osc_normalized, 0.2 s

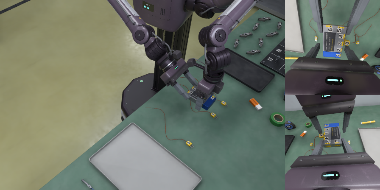R 454 357 168, 10 85 -51, 99 -12 0, 60. L 462 419 164, 2 -2 -100, -99 13 -3, 84. Camera 1217 589 1059, -55 -33 -77, -53 85 2

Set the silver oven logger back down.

[0.000, 0.000, 0.000, 0.000, 0.000, 0.000, 0.29, 0.003, -0.001, -0.001, 0.000, 0.000, 0.000, -0.53]
